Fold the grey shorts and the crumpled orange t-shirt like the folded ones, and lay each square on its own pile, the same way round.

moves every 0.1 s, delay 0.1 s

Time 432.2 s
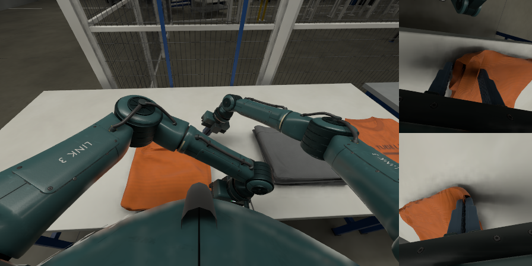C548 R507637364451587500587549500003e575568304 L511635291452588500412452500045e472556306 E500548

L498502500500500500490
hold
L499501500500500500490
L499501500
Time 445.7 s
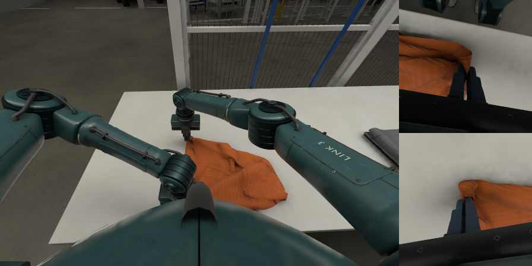C548 R491635359500600500600500500003e540559306 L492628286500600500400500501006e423552308 E500548

L505499497
L504499496
L505499496
L505499496
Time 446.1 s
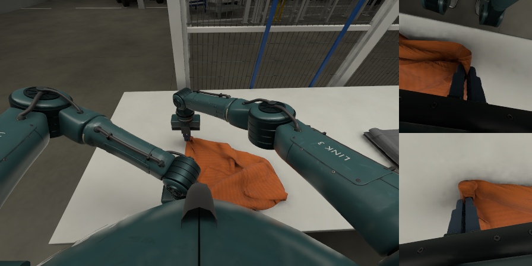C548 R491636359500600500600500500003e540559306 L494627285500600500400500501007e426552309 E500548

L505499496
L505499495
L505499495
L506499495
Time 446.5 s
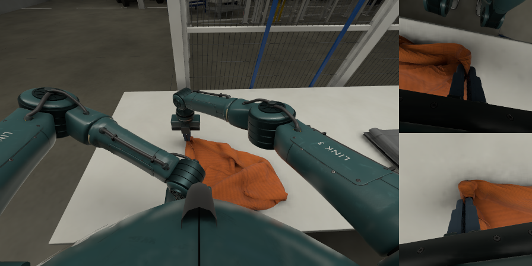C548 R491635359500600500600500500003e540559306 L497627283500600500400500501007e429553309 E500548

L506500495
L506500495
L506499496
L504499497
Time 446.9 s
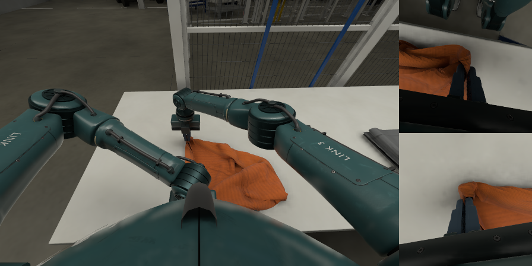C548 R491635359500600500600500500003e540559306 L499627281500600500400500501007e432554310 E500548

hold
hold
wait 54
L503500499
L507499498
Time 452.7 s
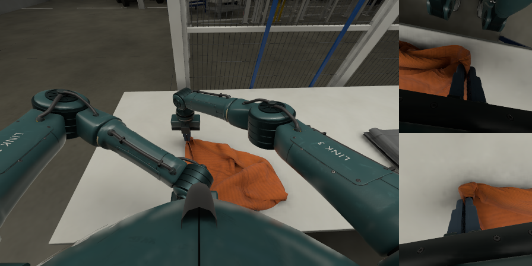C548 R491635359500600500600500500003e540559306 L500626280500600500400500501007e433554310 E500548

L509498497
L510498496
L511499496
L513499496
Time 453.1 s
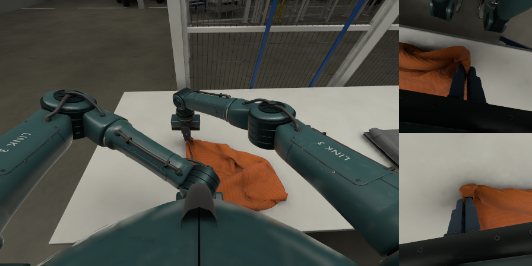C548 R491635359500600500600500500003e540559306 L504626279500600500400500501007e438555310 E500548

L514498497
L514498498
L515498498e515498501
L515498497
